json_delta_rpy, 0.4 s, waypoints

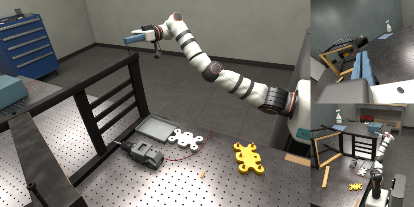R 248 -708 384, 92 -39 5, -38 -91 -16, 3. Camera 876 -182 627, -68 -47 -56, -51 86 -10

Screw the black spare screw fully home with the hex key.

{"arm": {"position": {"x": -0.7, "y": 2.1, "z": -1.4}, "rotation": {"roll": -0.8, "pitch": -1.1, "yaw": 1.4}, "grip": 0.00}}
